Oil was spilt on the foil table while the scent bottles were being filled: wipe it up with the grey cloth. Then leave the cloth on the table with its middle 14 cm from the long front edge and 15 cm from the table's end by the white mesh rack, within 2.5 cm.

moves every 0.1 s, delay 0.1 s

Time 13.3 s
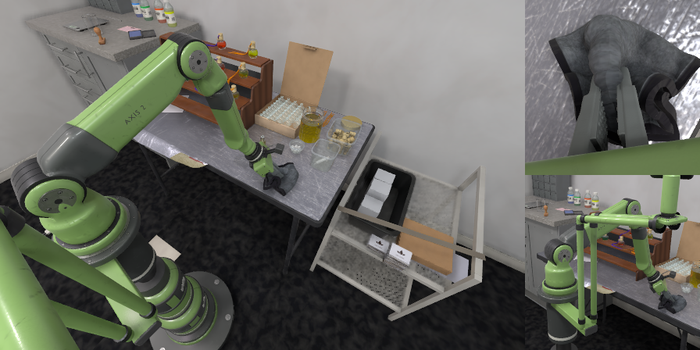C549 R523660387563578505509500400010

R527502481500506497500
R517501488
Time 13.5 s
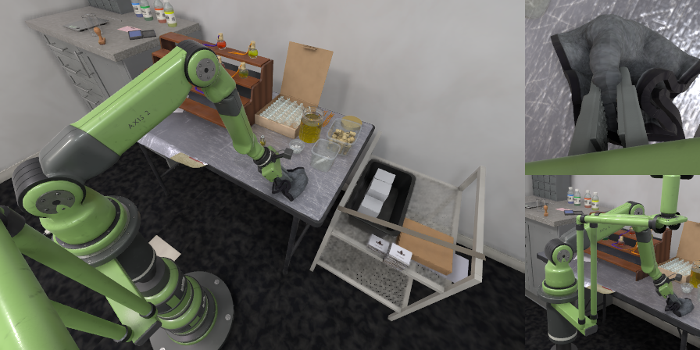C549 R529660383564576503505499400010

R508501494500502499500
hold
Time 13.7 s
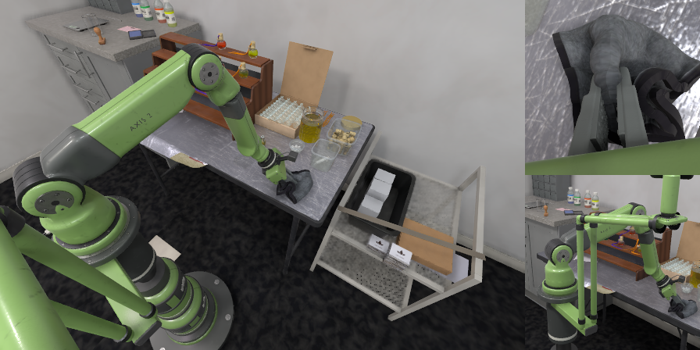C549 R531660382565576502504499400010

hold
R500500500
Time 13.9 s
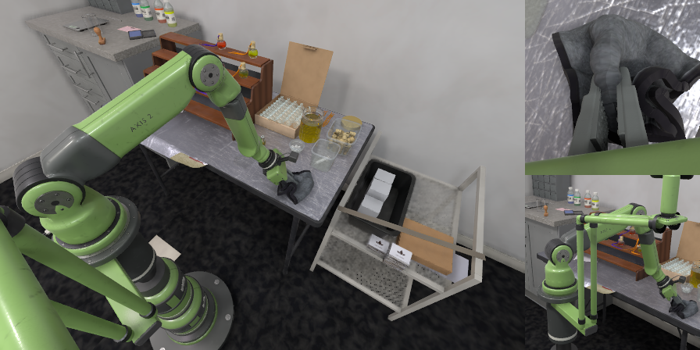C549 R531661381565576502504499400010

R500500500500500500519
hold
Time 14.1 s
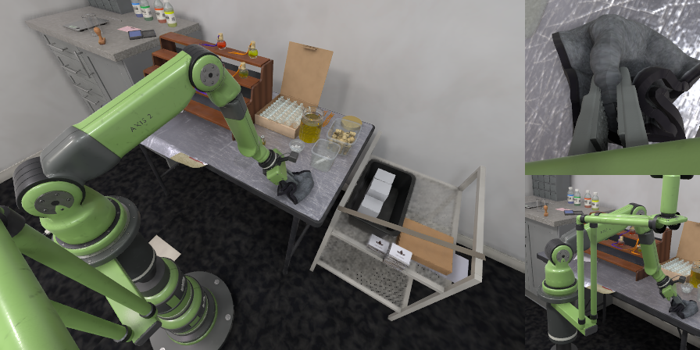C549 R531660382565576502504499400010

R500499500500501500537
R500498500
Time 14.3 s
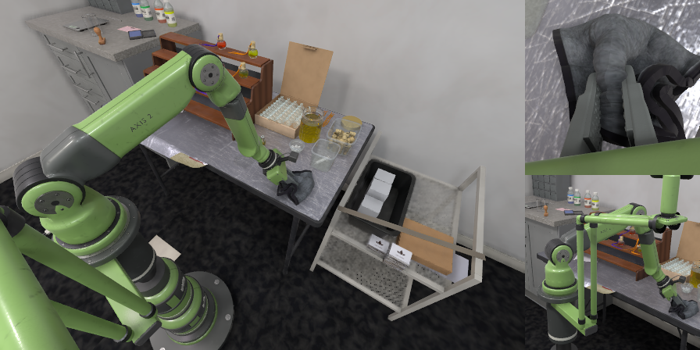C549 R531660381565576502504499400029

R500497500500501500533
R499494499
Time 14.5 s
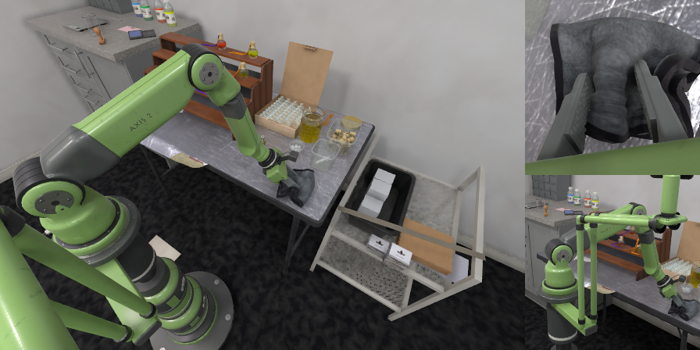C549 R531659382565576502503499400057

R497487499500500500526
R495474500
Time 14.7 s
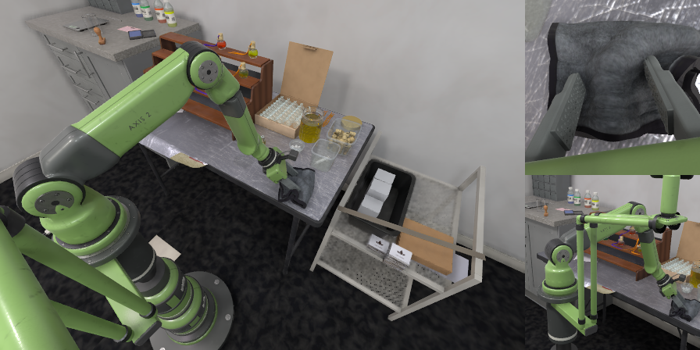C549 R530657381565576501503499400070

R493460501501500500534
R491452500
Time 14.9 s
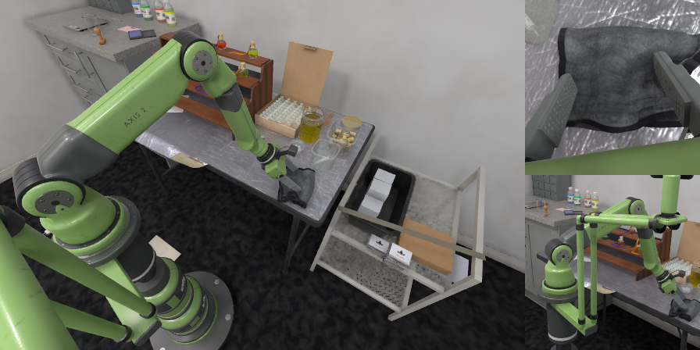C549 R529649381565576502503500400097

R490449500
R490453500
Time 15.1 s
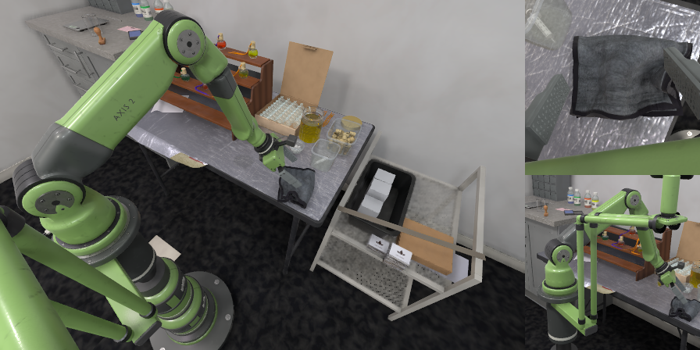C549 R527639381565576502503500400104

R492463500
R495478500
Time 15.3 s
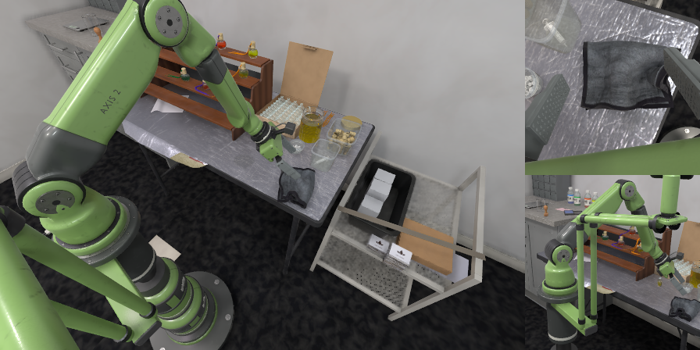C549 R525631381565576502503500400104

R498490500
hold
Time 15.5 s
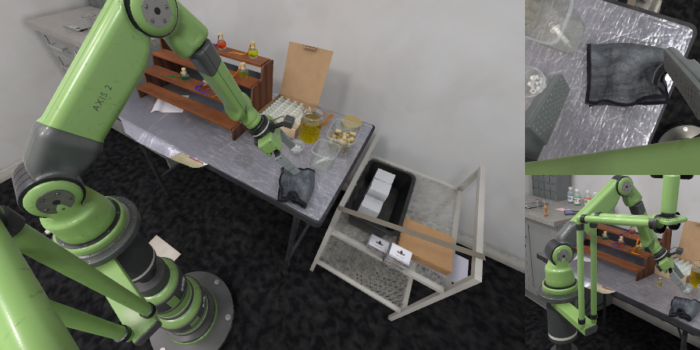C549 R524628381565576502503500400104

hold
hold
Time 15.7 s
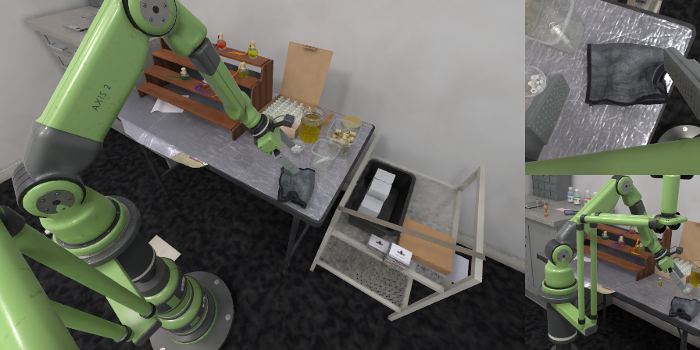C549 R524628381565576502503500400104

hold
hold
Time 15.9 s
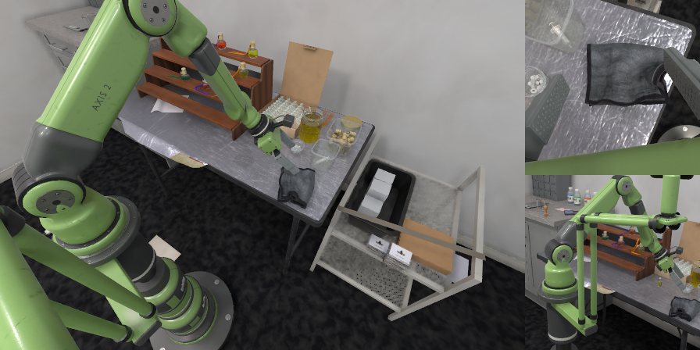C549 R524628381565576502503500400104

hold
hold
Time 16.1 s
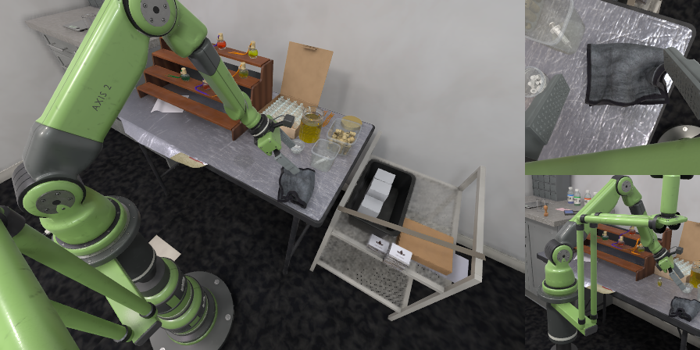C549 R524628381565576502503500400104

hold
hold
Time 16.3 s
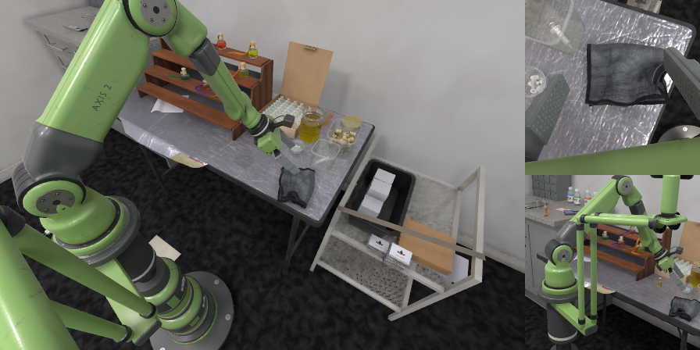C549 R524628381565576502503500400104

hold
hold
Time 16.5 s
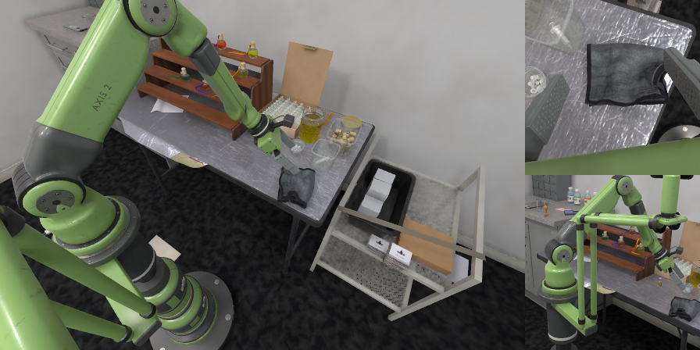C549 R524628381565576502503500400104

hold
hold
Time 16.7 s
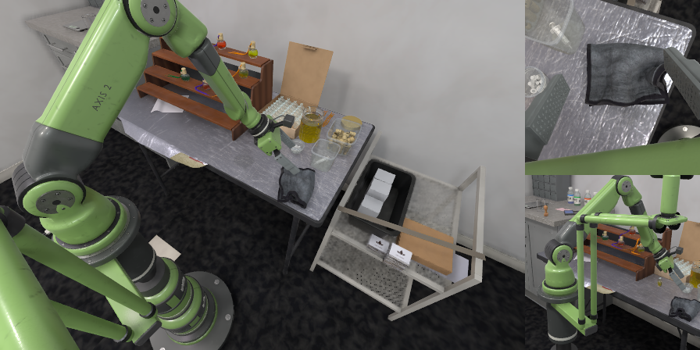C549 R524628381565576502503500400104

hold
hold
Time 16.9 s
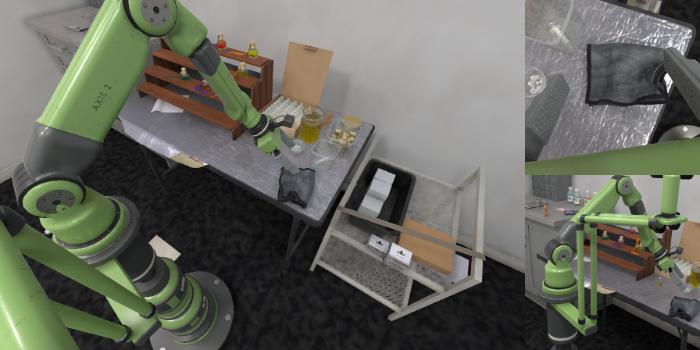C549 R524628381565576502503500400104

hold
hold
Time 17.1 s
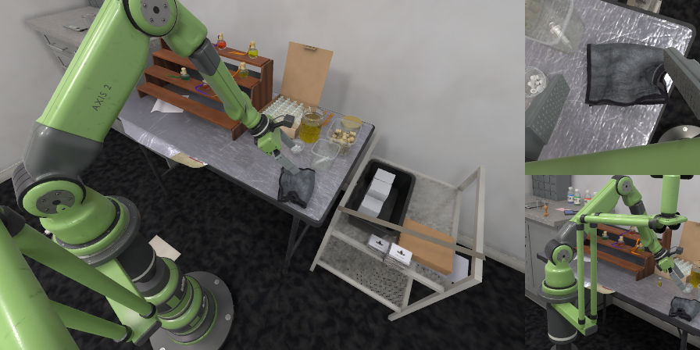C549 R524628381565576502503500400104

done
